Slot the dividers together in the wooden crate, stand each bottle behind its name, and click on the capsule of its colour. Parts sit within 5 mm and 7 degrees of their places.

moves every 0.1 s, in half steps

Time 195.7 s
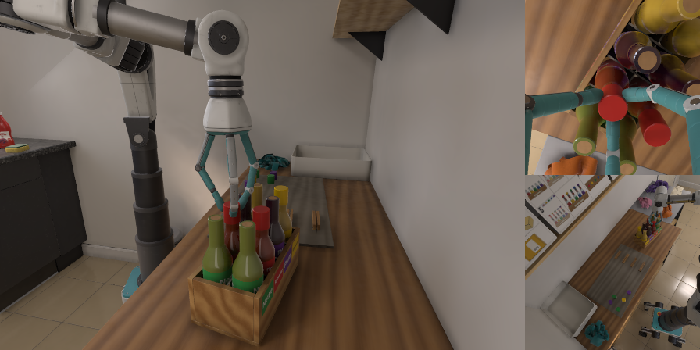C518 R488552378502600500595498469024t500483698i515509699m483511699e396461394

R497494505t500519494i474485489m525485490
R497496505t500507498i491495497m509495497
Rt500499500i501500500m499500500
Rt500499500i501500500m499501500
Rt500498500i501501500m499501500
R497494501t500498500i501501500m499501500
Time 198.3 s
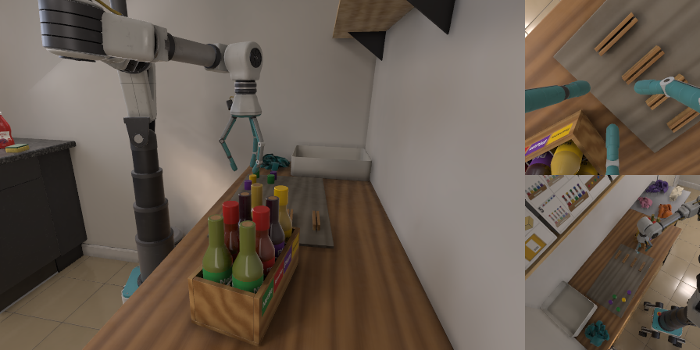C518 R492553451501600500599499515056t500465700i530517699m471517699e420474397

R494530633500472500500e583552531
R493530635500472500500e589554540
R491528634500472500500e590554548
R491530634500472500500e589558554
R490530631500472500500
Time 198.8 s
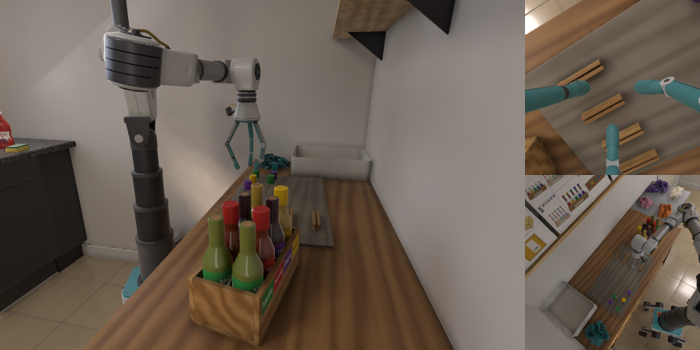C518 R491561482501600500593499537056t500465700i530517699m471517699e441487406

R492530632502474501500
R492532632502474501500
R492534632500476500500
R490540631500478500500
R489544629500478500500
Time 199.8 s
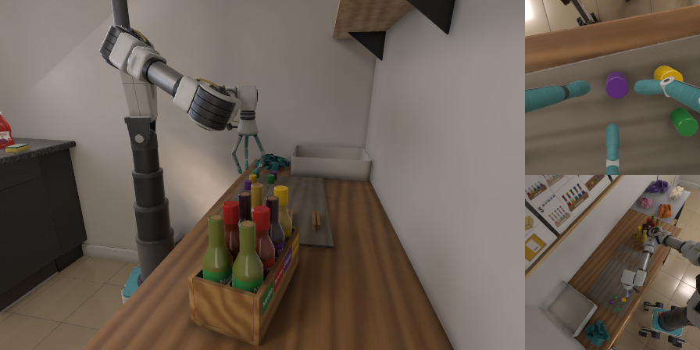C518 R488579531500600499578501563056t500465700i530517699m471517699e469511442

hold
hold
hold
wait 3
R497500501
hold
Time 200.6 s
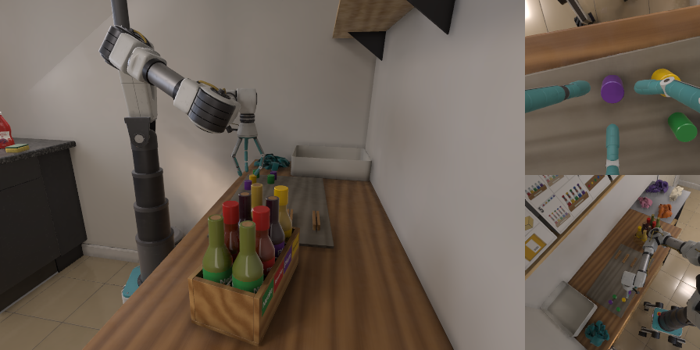C518 R488582532500600500578500563056t500465700i530517699m471517699e469512443

hold
hold
R499510502t500503500i498499500m502499500
R499524502t500505500i496498500m504498500
R499540502t500505500i496498500
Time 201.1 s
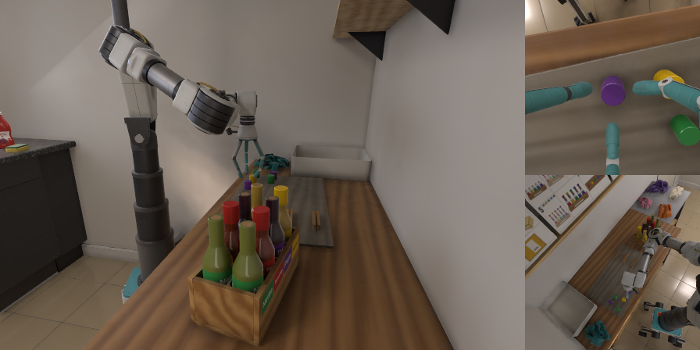C518 R488585532500600500578500563050t500469700i527516699m473516699e469513443

R499548502t500505500i496498500m504498500
R497546501t500505500i496498500m504498500
R497538501t500505500i496498500m504498500
R497520501t500505500i496498500m503497500
Rt500505500i496498500m503497500
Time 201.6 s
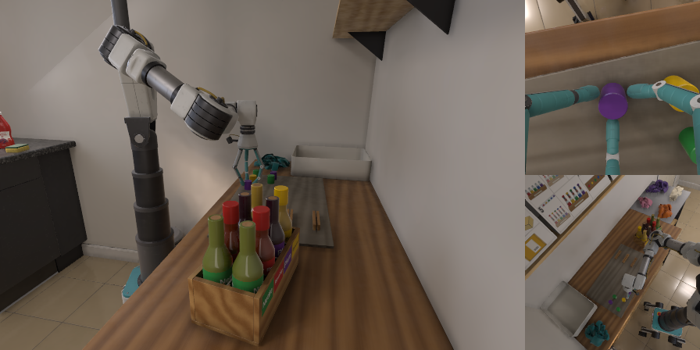C518 R488593532500600500578500563035t500478700i521512699m479512699e467517443

Rt500505500i496497500m503498500
Rt500505500i496497500m504498500
Rt500505500i496497500m504498500
Rt500502500i498499500m501500500
Rt500511496i486492495m513492495
Rt500521491i473485488m526485489
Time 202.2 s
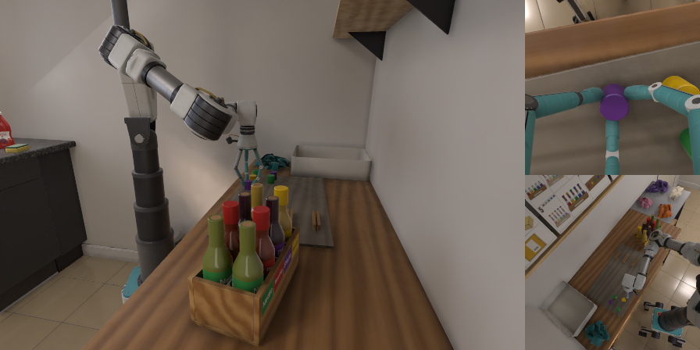C518 R488593532500600500578500563027t500482700i518510700m481511699e467517443

Rt500527488i465480483m534480484
Rt500525490m534480484
Rt500523492
Rt500522492m534479484
Ri466481484
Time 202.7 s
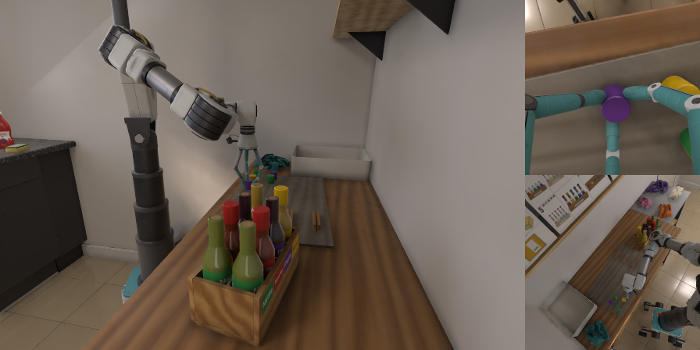C518 R488593532500600500578500563024t500485698i517510699m482511699e467517443

hold
hold
R499486502
R498472499i465482484m535480484
R502464483
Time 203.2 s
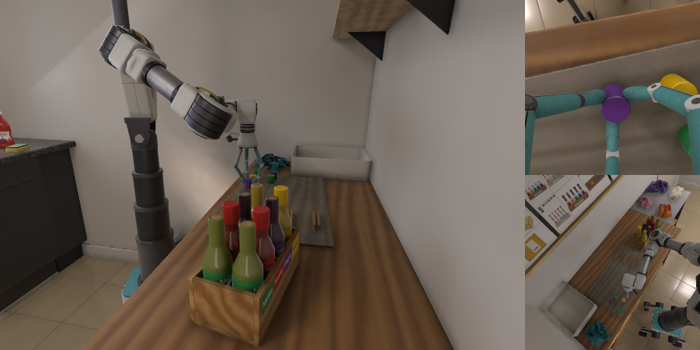C518 R488592532500600500578500563024t500485698i517510699m482511699e467516443

R503464463
R506458434
R510452409
R512446392
R513446386e447428404
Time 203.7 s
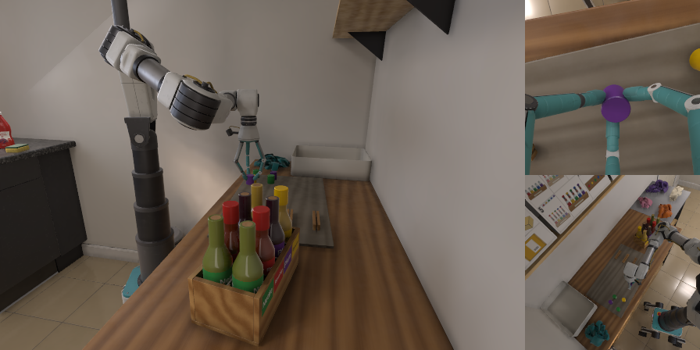C518 R491581514501600500578499563024t500485698i517510699m482511699e462508430

R514444382t500522492i465483483m535480483
R514444382
R514444382
R514444382
R514444382i465483484m535482484
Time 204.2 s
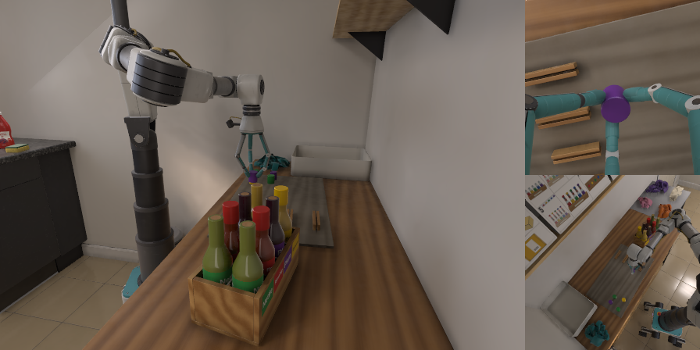C518 R494570488500600501578499563024t500485698i516510699m481510699e448493412

R514444382
R515444380
R517444381
R517446381
R519446382
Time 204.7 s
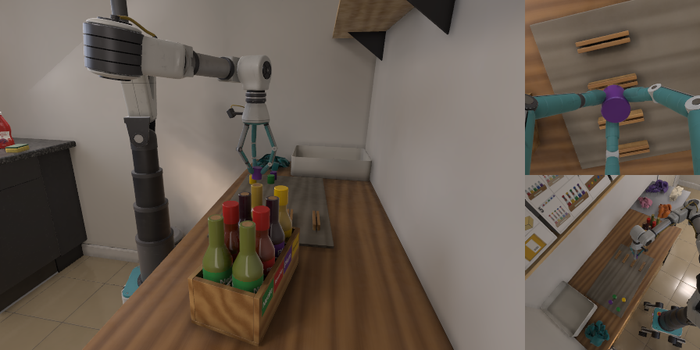C518 R498560465500600501578499563024t500486698i516511699m481511699e432481401

R520448380497500501500
R520450380t500521493m536483484
R518450379
R516450378
R514450377
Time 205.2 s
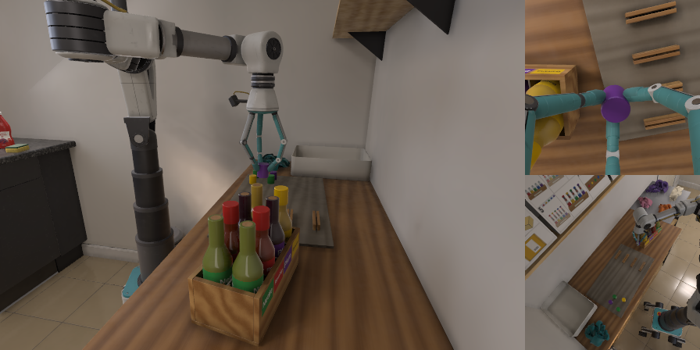C518 R503548435500600500578500563024t500485698i516511699m482511699e420473397

R512450378
R512450378
R512450378
R510450377
R509452379i464484484m537483483
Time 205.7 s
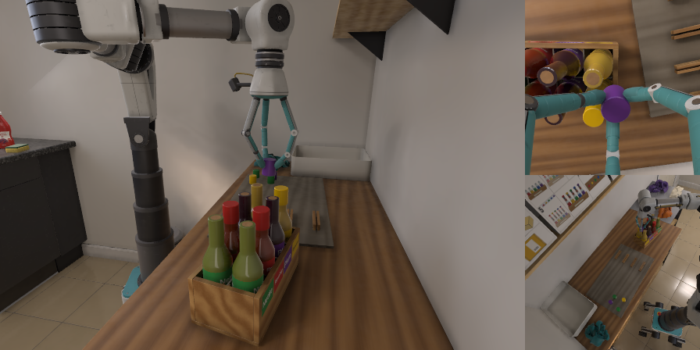C518 R506538408500600500578500563024t500485698i516511699m482511699e415470395

R509454384
R508460390
R506472411
R503482436
R499492466
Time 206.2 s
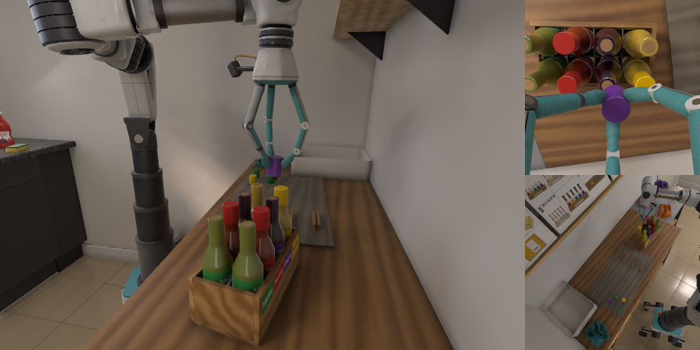C518 R508532389499600500578500563024t500486698i516511699m482511699e416470395

R498494486
hold
hold
hold
Rt499520493i464485484
hold
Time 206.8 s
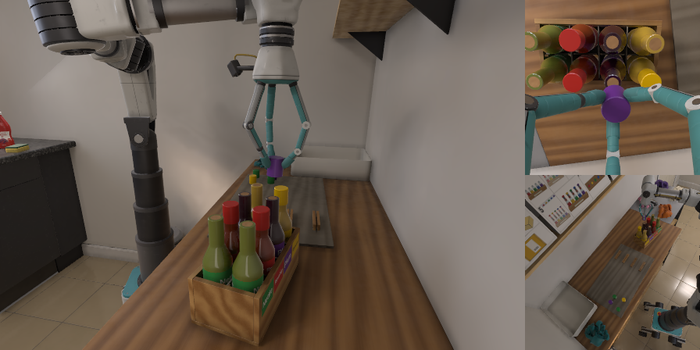C518 R508532386500600500578501563024t500486698i516511699m482511699e416470396

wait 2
R497496505501500498500
hold
R496496503
hold
Rt499519493m537483482
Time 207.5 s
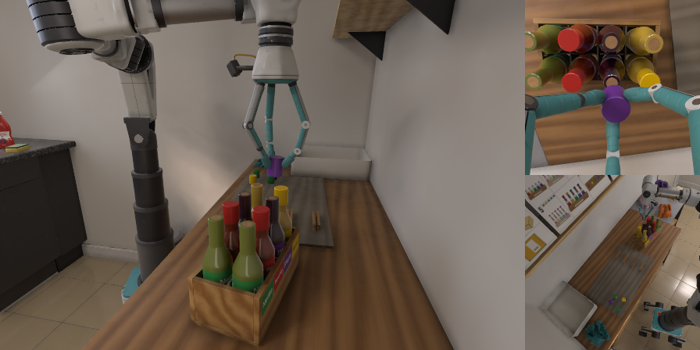C518 R508532387500600500578500563024t500486698i516511699m482511699e416469395

R496500503
R495510502501500498500
R493524501502500496500
R489538499504500493500
R489544499503500490500
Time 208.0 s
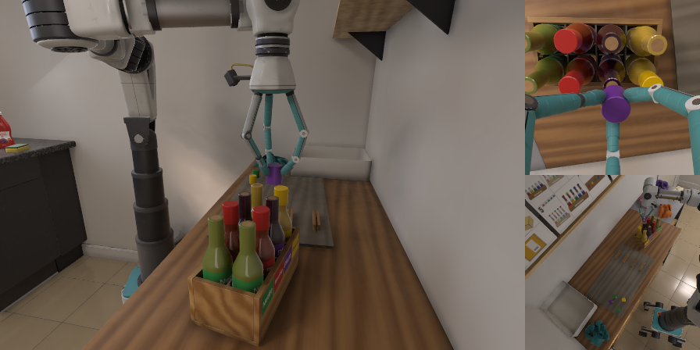C518 R507537386503600501578497563024t500486698i516511699m482511699e414469395

R490542497t499518494m538483482
R493536501
R497530501501500498500
R498528504
R496528503
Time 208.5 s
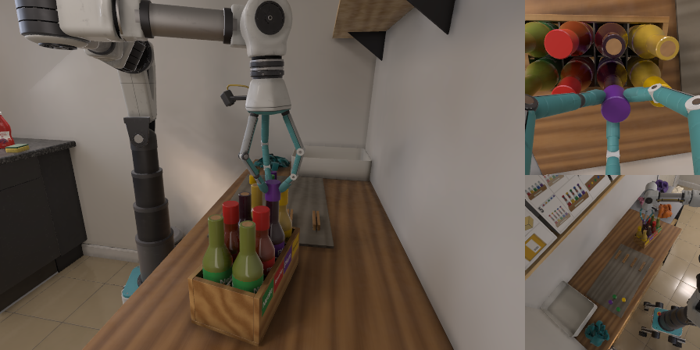C518 R507544386505600502578495563024t500485698i516511699m482511699e411468395

R496532503
R497534501
R497536501
R496530503
R496524503
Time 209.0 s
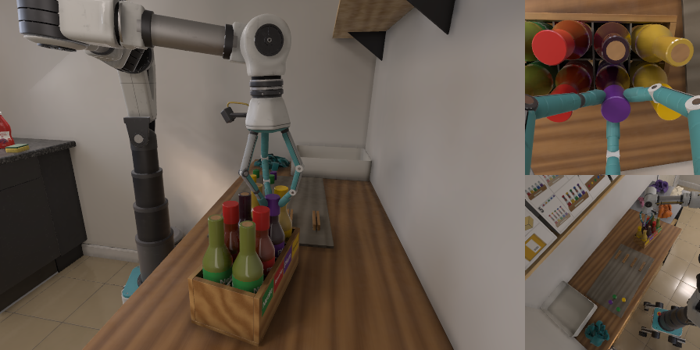C518 R507552386505600502578495563024t500485698i516511699m482511699e411468395

R496520503
R496524503
hold
hold
R499508502t500524491i468480485m533480486
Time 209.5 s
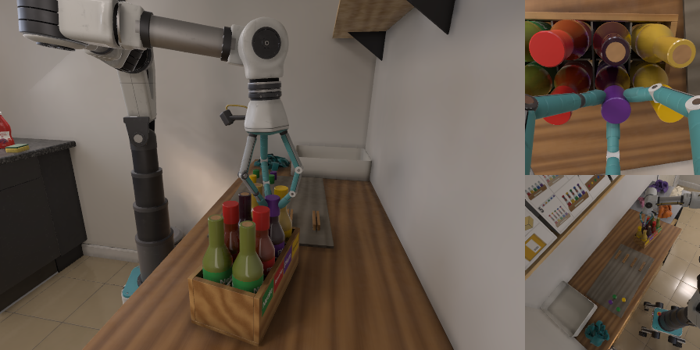C518 R507553386506600502578494563024t500486698i516511698m482511698e411468395

R499498502
R496492503
R495490502
R495490502
hold
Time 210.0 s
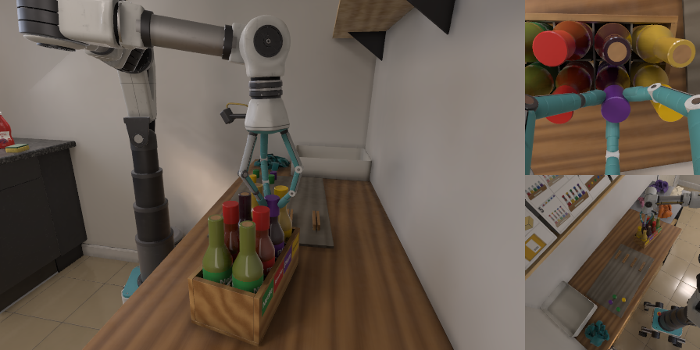C518 R506552386505600502578495563024t500486698i516510699m481511699e411468395

hold
R496494504t500518493i475486489m526485489
R496496503t500506498i491495497m509495497
R496498503t500499500i501500500m499500500
Rt500499500i501500500m499501500
Rt500499500i501500500m499501500
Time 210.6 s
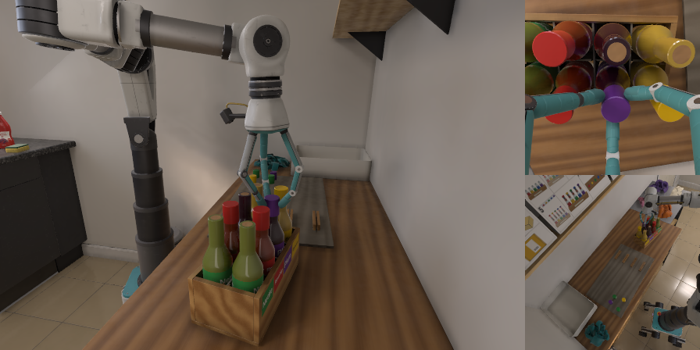C518 R506552386505600502578495563029t500484698i519511699m479513699e411468395

R498494504t500498500i501501500m499501500
R496480503t500493500i505502500m496502500
R498464504t500486501i510505500m489505500
R497452505t500486501i509505500
R496450512t500491501m495502500
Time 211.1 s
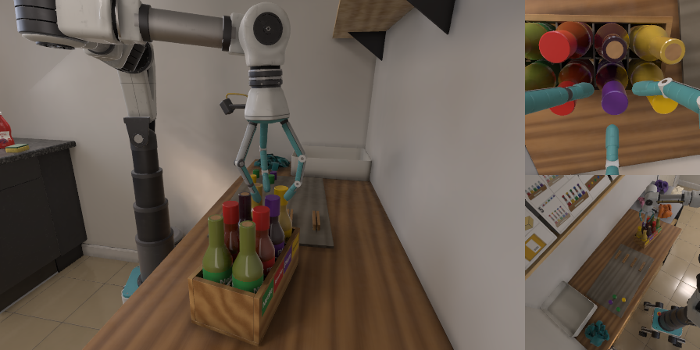C518 R506547386505600502578495563054t500468699i528516699m469518699e410467395

R499454533m501500500
R500460558
R502464590t500499500i501500500
R502468613
R498480629
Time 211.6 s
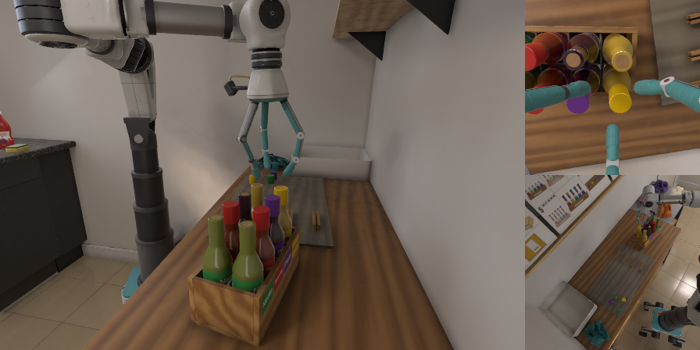C518 R507539402505600502578495563056t500466699i530517699m470517699e410467395

R495492634499500502500
R490508636
R486520634501500503500
R485530631
R482536630
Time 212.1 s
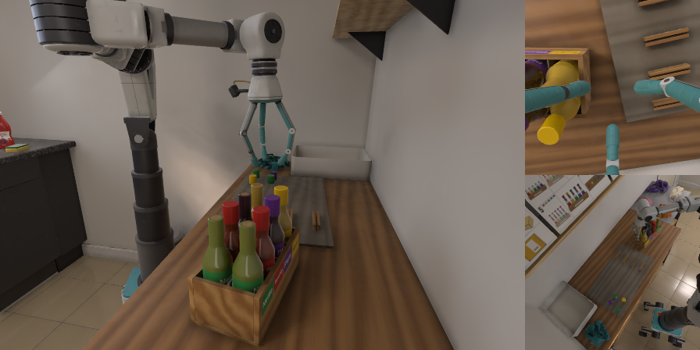C518 R506542428504600501578496563056t500466699i530517699m470517699e416470396

R482538630
R482538630501500503500
R482536630
R482536630e562542524
R482534630e563540527
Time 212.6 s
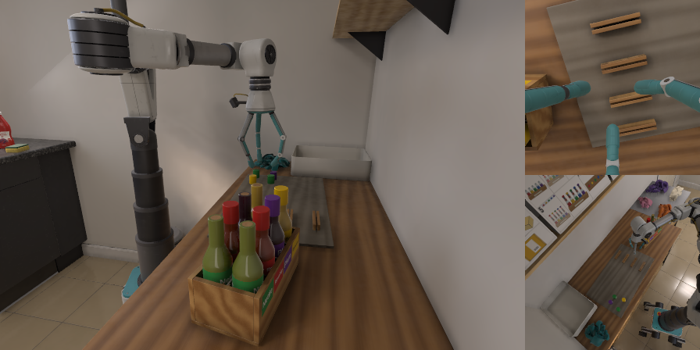C518 R502552458503600501578497563056t500466699i530517699m470517699e428479399

R483530632
R483528632499500502500
R485526633
R485528633
R485526633
